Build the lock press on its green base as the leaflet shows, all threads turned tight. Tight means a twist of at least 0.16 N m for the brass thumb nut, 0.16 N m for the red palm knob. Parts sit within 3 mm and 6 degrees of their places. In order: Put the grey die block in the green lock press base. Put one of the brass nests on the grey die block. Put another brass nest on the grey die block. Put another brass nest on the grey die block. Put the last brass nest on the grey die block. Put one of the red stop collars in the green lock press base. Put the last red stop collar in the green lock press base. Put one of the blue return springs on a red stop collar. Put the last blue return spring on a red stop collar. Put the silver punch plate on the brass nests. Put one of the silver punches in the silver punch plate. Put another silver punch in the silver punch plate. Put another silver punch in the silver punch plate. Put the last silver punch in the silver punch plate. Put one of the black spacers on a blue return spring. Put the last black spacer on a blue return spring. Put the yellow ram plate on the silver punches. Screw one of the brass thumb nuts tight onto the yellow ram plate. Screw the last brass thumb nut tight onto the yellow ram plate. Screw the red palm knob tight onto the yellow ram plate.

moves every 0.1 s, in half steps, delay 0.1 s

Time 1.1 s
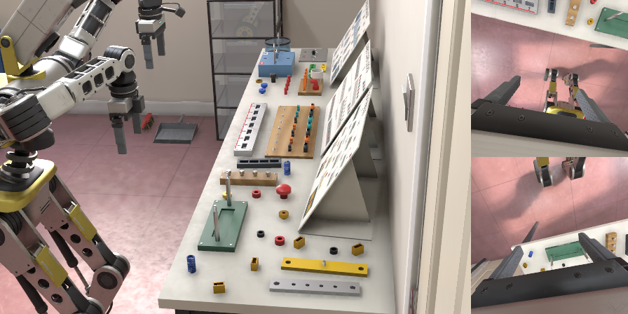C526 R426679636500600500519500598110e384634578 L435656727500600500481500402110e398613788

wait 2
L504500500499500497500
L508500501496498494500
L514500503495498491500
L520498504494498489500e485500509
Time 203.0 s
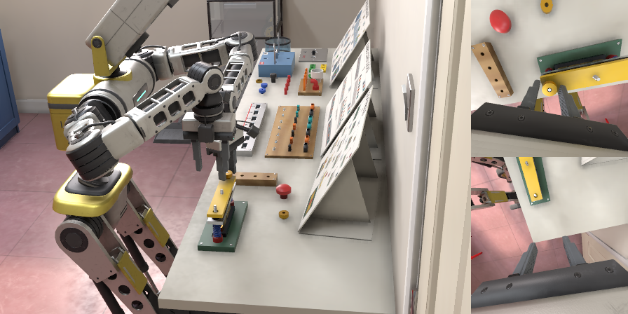C526 R479676590500600500599500484051e423645552 L485718660500600500452500412037e499650730

L500500500500382500500
L500500500498382499500
L500500500498380499500e497486497
L500500500499380502500
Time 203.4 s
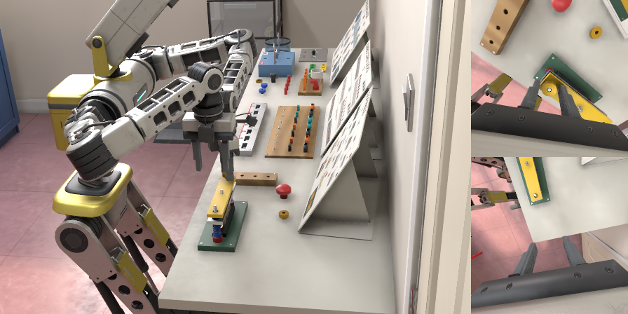C526 R479676590500600500599500484051e423645552 L485718660500600500539500408037e498648729

L500500500499382502500
L500500500500382500500e496482498
L500500500500380500500
L498500499500380500500
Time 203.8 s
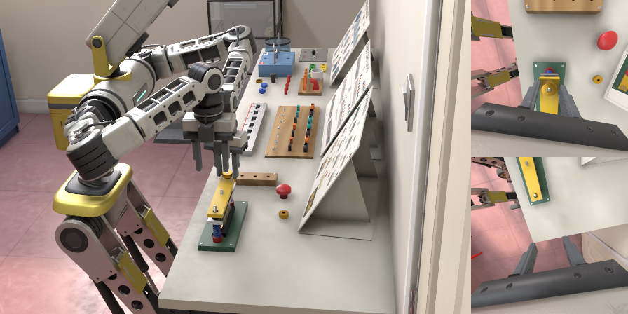C526 R479676590500600500599500484051e423645552 L485718660500600500596500473037e498645729

L500500500500382500500
L500500500500382500500
L500500500500380500500e494480493
L500500500500380500500
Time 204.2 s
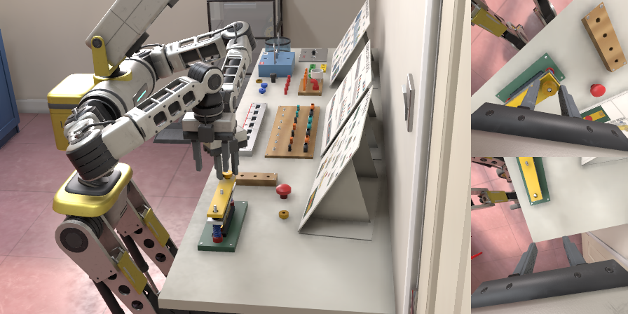C526 R479676590500600500599500484051e423645552 L484718660500600500581500558037e497642728

L500500500500382500500
L500500500500382500500
L500500500500380500500e491476494
L500500500500380500500
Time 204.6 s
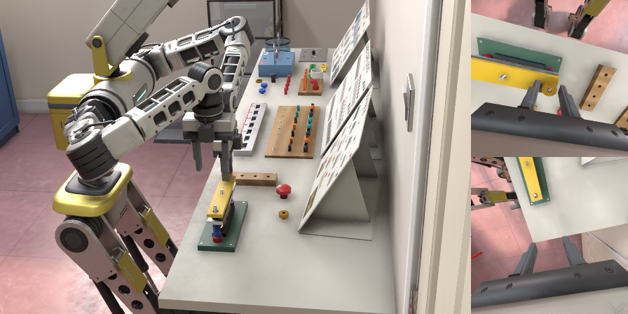C526 R479676590500600500599500484051e423645552 L484718660500600500517500599037e496638727

L500500500500382500500
L500500500500390500500
L500498500500430500500
hold
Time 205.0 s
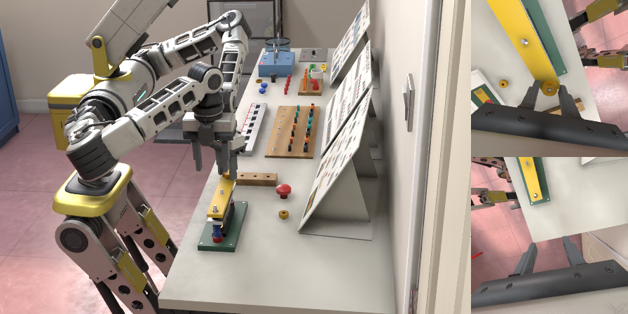C526 R479676590500600500599500484051e423645552 L484718660500600500427500568037e494633725

L500500500
hold
L500500500500508500463
L500500500500546500500
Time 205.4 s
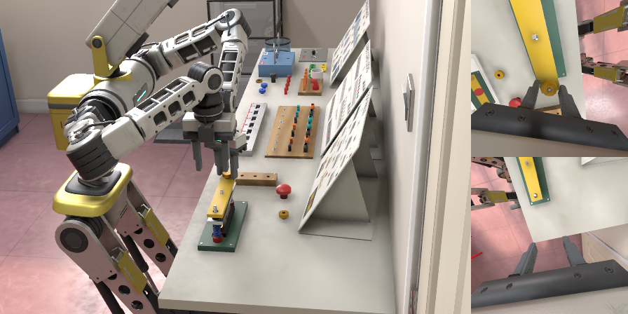C526 R479676590500600500599500484051e423645552 L484718660500600500420500560037e493633725

L500500500500588500500
L500500500500606500500
L500500500500610500500e506514507
L500500500500612500500
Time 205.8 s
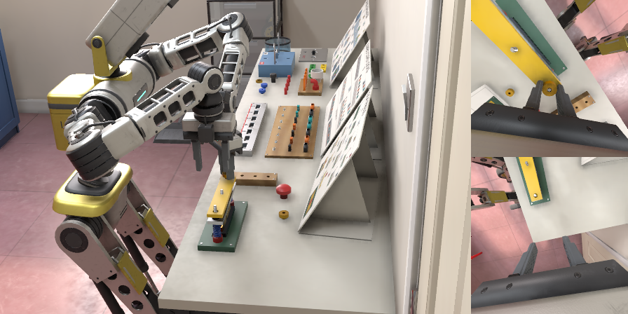C526 R479676590500600500599500484051e423645552 L484718660500600500453500588027e495636726

L500500500500610500500
L500500500500610500500
L500500500500612500500
L500500500500612500500
